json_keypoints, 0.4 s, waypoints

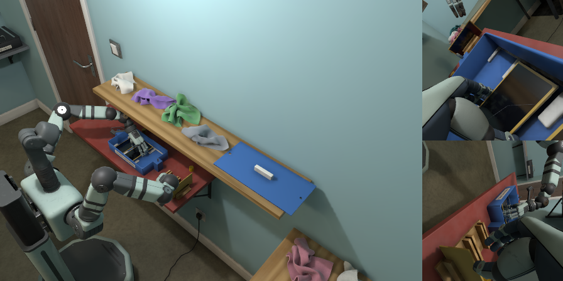R 433 -298 915, 43 2 -90, -4 100 0, 26, tips 13 20 105, 18 59 106, 4 59 105, -11 59 102. L 525 68 819, -2 -5 -100, -2 100 -5, 68, tips 12 -1 105, 17 -82 106, 3 -80 106, -10 -80 102. Base. Camera -137 -1096 2116, 53 50 -69, 69 -72 1
{"right": {"points": [380.8, -299.6, 1023.2, 433.6, -320.8, 915.0, 431.8, -274.6, 915.0], "thumb": [12.9, 19.9, 104.8], "index": [17.8, 58.5, 105.8], "middle": [3.6, 58.8, 105.2], "ring": [-10.7, 59.3, 101.7]}, "left": {"points": [527.7, 73.8, 938.5, 524.6, 111.8, 816.5, 526.3, 24.1, 820.8], "thumb": [12.2, -0.8, 104.6], "index": [17.3, -82.3, 106.3], "middle": [3.3, -80.1, 105.6], "ring": [-10.0, -80.5, 102.4]}, "base": [0.0, 0.0, 0.000]}

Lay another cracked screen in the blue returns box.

{"right": {"points": [380.8, -299.5, 1023.2, 433.5, -320.8, 915.1, 431.8, -274.5, 915.0], "thumb": [12.2, 20.2, 104.8], "index": [17.9, 58.6, 105.8], "middle": [3.6, 58.4, 105.1], "ring": [-10.6, 59.4, 101.7]}, "left": {"points": [527.3, 73.5, 938.9, 524.2, 112.0, 816.9, 525.9, 23.1, 821.3], "thumb": [12.2, -0.8, 105.6], "index": [17.3, -83.3, 106.3], "middle": [3.3, -81.1, 105.5], "ring": [-10.0, -81.5, 102.4]}, "base": [0.0, 0.1, 0.000]}
